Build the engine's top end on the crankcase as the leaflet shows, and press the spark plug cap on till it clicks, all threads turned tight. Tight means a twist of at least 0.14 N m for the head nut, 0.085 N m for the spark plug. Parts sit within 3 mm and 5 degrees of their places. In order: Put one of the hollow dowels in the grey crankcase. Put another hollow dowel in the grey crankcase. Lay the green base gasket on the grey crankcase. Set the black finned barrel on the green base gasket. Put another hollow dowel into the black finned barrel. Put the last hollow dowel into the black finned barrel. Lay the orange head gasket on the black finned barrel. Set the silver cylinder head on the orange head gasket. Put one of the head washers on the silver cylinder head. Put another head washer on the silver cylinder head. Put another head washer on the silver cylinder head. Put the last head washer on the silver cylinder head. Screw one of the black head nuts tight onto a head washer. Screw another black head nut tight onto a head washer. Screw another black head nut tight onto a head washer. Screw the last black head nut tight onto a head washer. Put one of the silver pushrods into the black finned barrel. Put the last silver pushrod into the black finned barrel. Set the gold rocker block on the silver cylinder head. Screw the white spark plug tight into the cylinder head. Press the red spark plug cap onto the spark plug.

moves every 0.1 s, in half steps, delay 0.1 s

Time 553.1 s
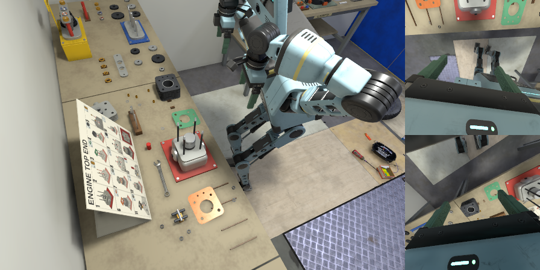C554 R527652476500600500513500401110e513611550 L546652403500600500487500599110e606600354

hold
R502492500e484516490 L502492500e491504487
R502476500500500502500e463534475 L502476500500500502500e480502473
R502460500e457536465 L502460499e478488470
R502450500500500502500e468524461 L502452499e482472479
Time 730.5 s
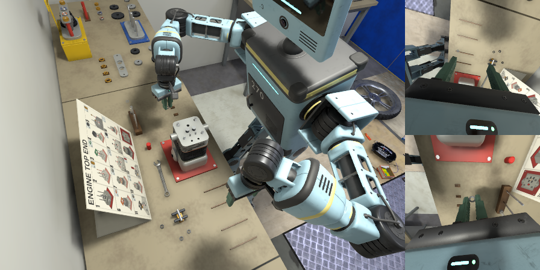C554 R479696421499600500422499438014e478645498 L538668315500600500408500460070e604637285

R591436421
R586440424
R574448433e504458417
R558458448e506466432
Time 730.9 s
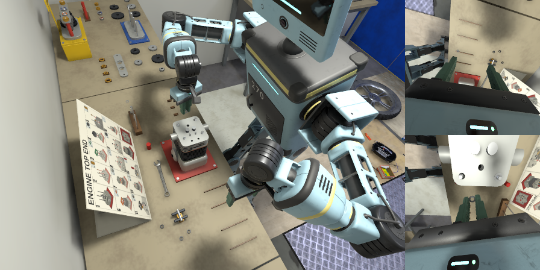C554 R497683405499600500422499438014e477637479 L538668315500600500408500460070e604637285

R540476464e505482454
R523494481
R510508492500500500500
R502520499
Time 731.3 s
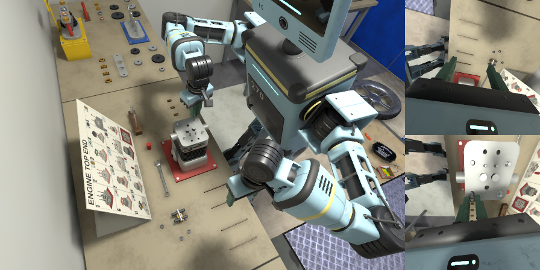C554 R503680400500600499422499438014e478635473 L538668315500600500408500460070e604638285

R500518500
hold
hold
hold
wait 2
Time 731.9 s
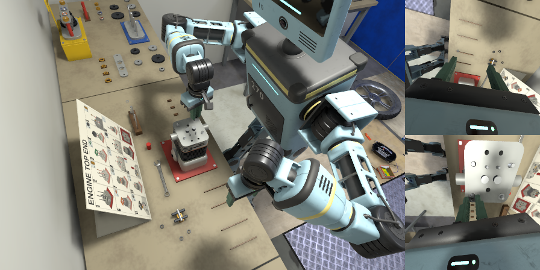C554 R503682400500600500422500438014e478636472 L538668315500600500408500460070e604638285

R500502500
R500506500
R500510500
R500510500
R500512500
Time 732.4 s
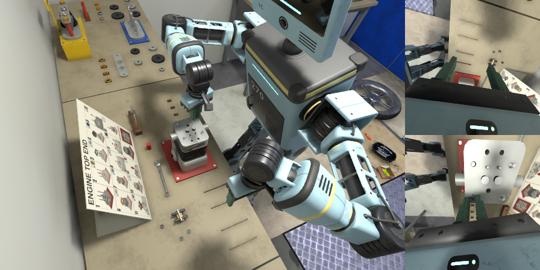C554 R503684400500600500422500438014e478637472 L538668315500600500408500460070e604638285

R500512500
R500512500
R500510500
R500512500
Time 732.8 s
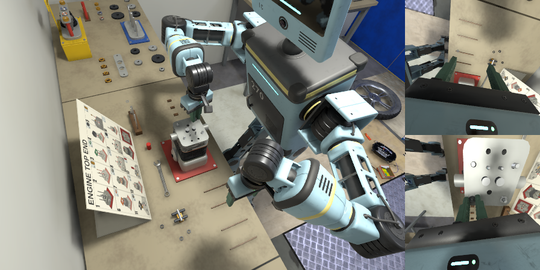C554 R503687400500600500422500438014e478639472 L538668315500600500408500460070e604638285

R500512500
R500500500
hold
hold
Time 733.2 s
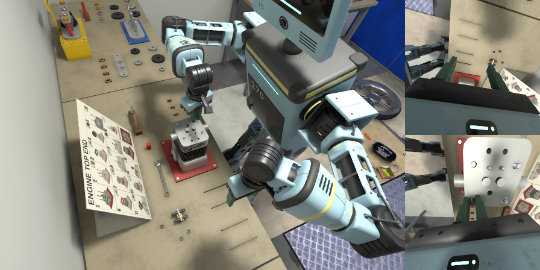C554 R503687400500600500422500438014e478639472 L538668315500600500408500460070e604638285

hold
hold
hold
R500500500500500500510
R500500500500500500507
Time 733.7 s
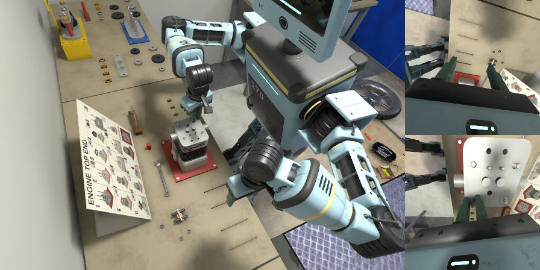C554 R503687400500600500422500438016e478639472 L538668315500600500408500460070e604638285

hold
hold
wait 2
R500482500
R500466502
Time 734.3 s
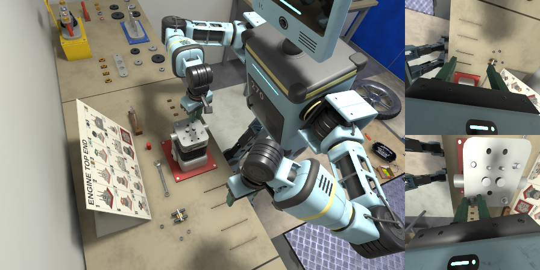C554 R503687400500600500422500438021e478638472 L538668315500600500408500460070e604638285

R493466504500506500500
R482480514500514500507
R457504533500524500500
R430528553500530500500
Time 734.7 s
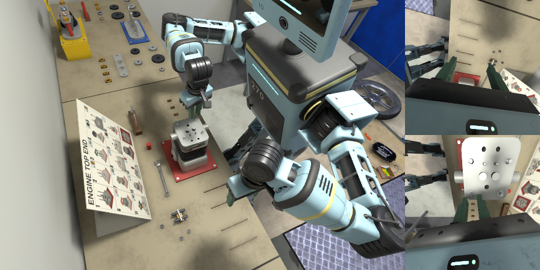C554 R501681401500600500419499442023e478636474 L538668315500600500408500460070e604638285

R409546569500532498500
R401552577500534500500
R399556576500532500500
R399556576500530500500
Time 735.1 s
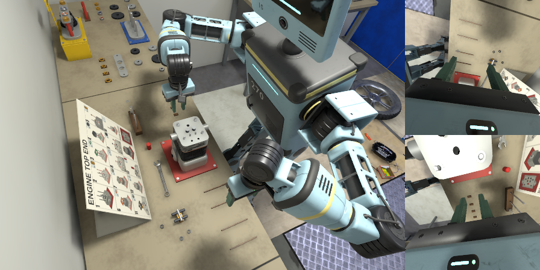C554 R481691417500600500406500465028e478643496 L537668315500600500408500460070e604638285

R399556576500530500500e514520569
R400556574500530500500
R399556576500530502500
R401558577500530502500
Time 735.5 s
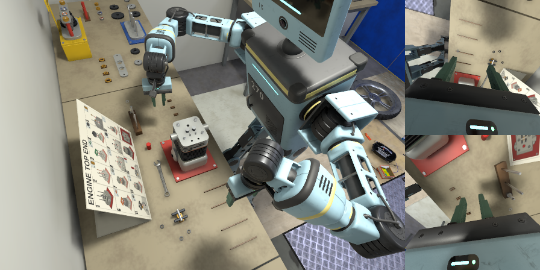C554 R459703434501600500401501487028e481648509 L538668315500600500408500460070e604638285

R399558576500532502500
R400560574500532500500
R402560573500532500500
R405558570500532502500
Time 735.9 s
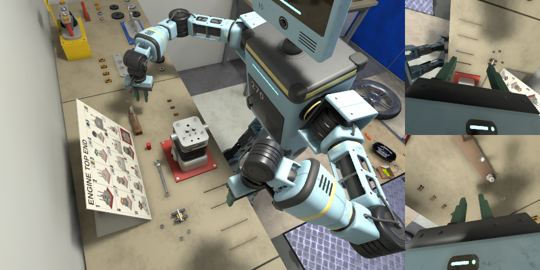C554 R438716450501600500401501510028e482654512 L538668315500600500408500460070e604638285

R418552560500530502500
R433544548500526502500
R453534532500522502500
R471528516500518500500
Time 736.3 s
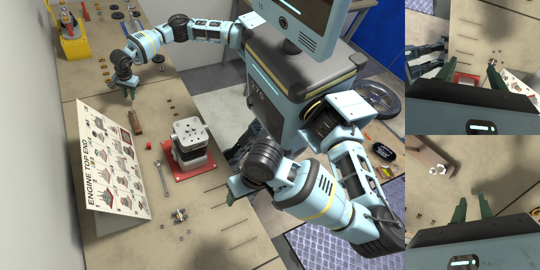C554 R421727463500600500405500531028e482658508 L538668315500600500408500460070e604638285

R486526505
R497526497
R500516498500500502500
hold
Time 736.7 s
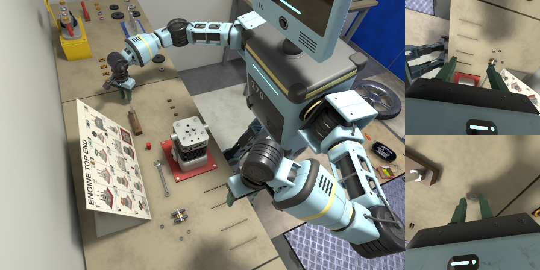C554 R419732465501600500407501536028e481660506 L538668315500600500408500460070e604638285

hold
hold
hold
R500502502
R499506504
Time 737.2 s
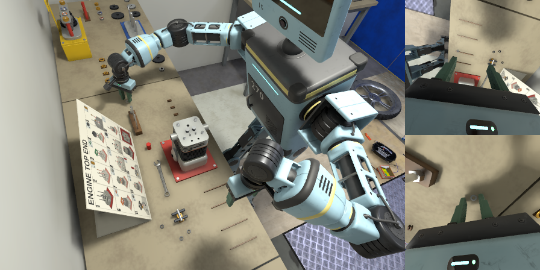C554 R419732465500600500407500536028e481660506 L538668315500600500408500460070e604638285

R499510506
R499510504
R500512500
R500512500
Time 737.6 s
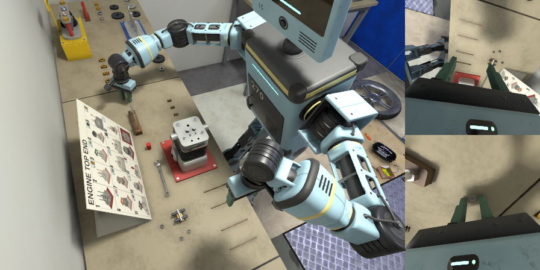C554 R419734465500600500407500537028e482661506 L538668315500600500408500460070e604638285

R500512500
R500512500
R500500500
hold
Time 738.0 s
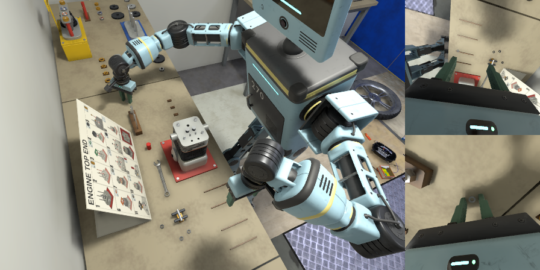C554 R419736466500600500407500537028e482662506 L538668315500600500408500460070e604638285

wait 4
R500502498
hold
hold
R500504498500500500472
hold
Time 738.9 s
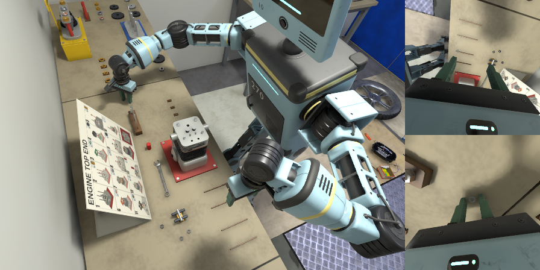C554 R419736466500600500407500537028e482662506 L538668315500600500408500460070e604638285

hold
hold
hold
hold
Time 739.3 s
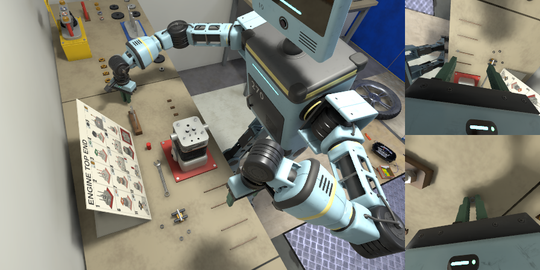C554 R419736465500600500407500537014e482662506 L538668315500600500408500460070e604638285

R502486500
R502464500
R506430493
R516408483
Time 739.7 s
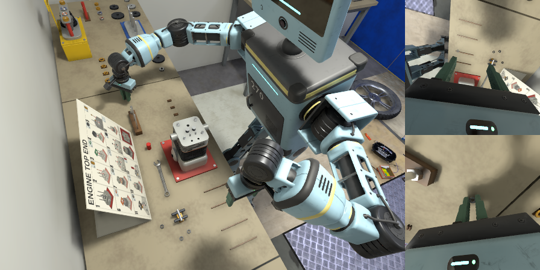C554 R419728465500600500407500537014e482659508 L537668315500600500408500460070e604638285

R534398461
R551404440
R563416425
R572428417
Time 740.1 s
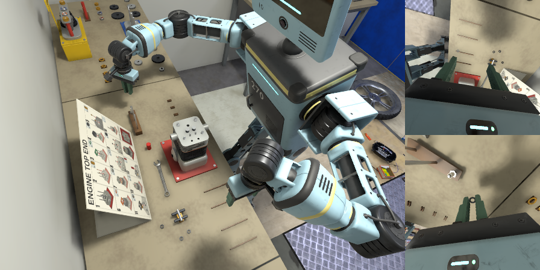C554 R429707453499600500407499537014e481651510 L538668315500600500408500460070e604638285

R577438412
R580444406500498498500
R580452406e487476452
R581456404500500498500
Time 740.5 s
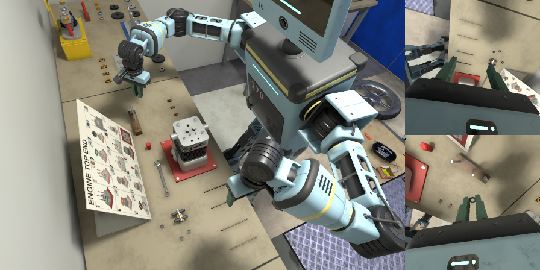C554 R446695434499600500407499536014e479646503 L538668315500600500408500460070e604638285

R581460404
R581466402500500498500
R584468401
R583468403
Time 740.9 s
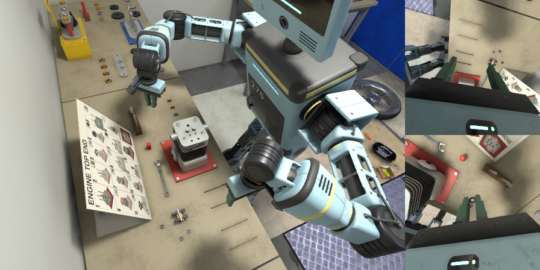C554 R463687413500600500407500537014e477642487 L538668315500600500408500460070e604637285

R584470401500500500500
R583474403
R581478404
R575480409
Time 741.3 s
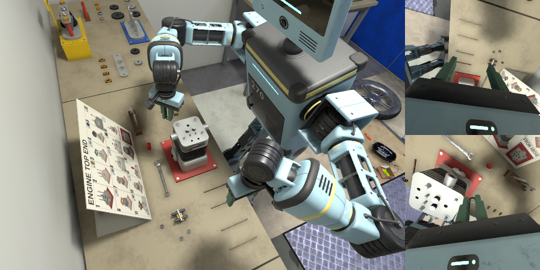C554 R481681391500600500407500537014e479639467 L538668315500600500408500460070e604637285

R564486423
R551490440
R534496461
R520502478e508492477
